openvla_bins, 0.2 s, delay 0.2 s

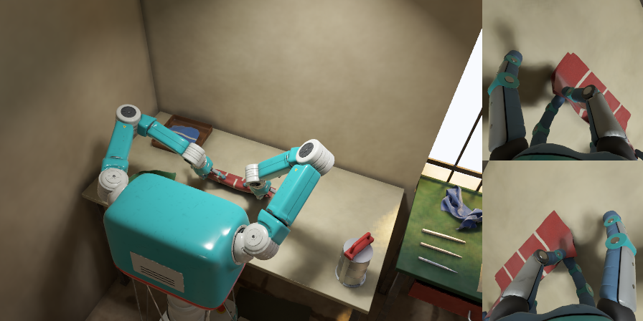R 92 125 1837, 20 33 92, -36 90 -25, 0, tips 0 -3 122, 76 0 122, 0 10 122, -85 0 118. L -140 50 1912, 19 34 92, 37 -89 25, 0, tips 0 8 121, 75 0 122, 0 -5 119, -75 0 122. Base. Camera 1460, 0 -71 -71

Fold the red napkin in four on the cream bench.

125 138 130 126 128 128 0 128 128 128 128 128 128 128 128 128 128 128 128 125 139 130 126 127 129 0 128 128 128 128 128 128 128 128 128 128 128 128 128 128 128
